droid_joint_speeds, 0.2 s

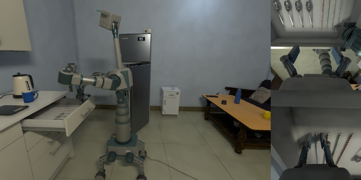R joints 91 18 -99 100 -97 81 -103, 450 -5 283, 0 -1 -100, -10 100 -1, 26. L joints 112 41 -88 114 106 -97 74, 429 144 499, 0 0 -100, 0 -100 0, 96. Torso joints 271. Base. Camera -247 1334 834, 8 -96 -26, -100 -9 0

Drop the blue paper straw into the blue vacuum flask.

[0.00, 0.00, 0.00, 0.00, 0.00, 0.00, 0.00, 0.94, 0.00, 0.00, 0.00, 0.00, 0.00, 0.00, 0.00, 0.00, 0.000, 0.000, 0.000, 0.00]
